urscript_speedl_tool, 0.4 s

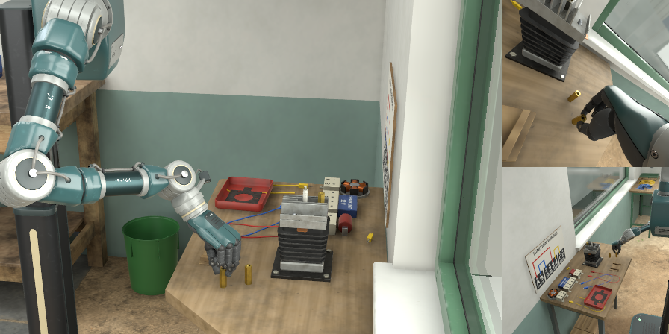R -57 787 1440, 0 100 0, 91 0 -41, 3, tips 15 33 124, 16 58 126, 7 44 74, -10 40 66, -21 39 60. Base. Camera 829, 0 36 93, 100 0 0

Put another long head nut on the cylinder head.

speedl(in_tool([0.000, 0.000, -0.019, -0.02, 0.01, -0.02]), a=5)
rq_move(255)
set_thumb([0.001, 0.026, -0.009])
set_index([0.002, -0.021, -0.009])
set_middle([0.000, 0.000, -0.009])
set_ring([0.000, 0.000, -0.011])
set_little([0.002, -0.001, -0.013])
set_base([0.000, 0.000, 0.000])
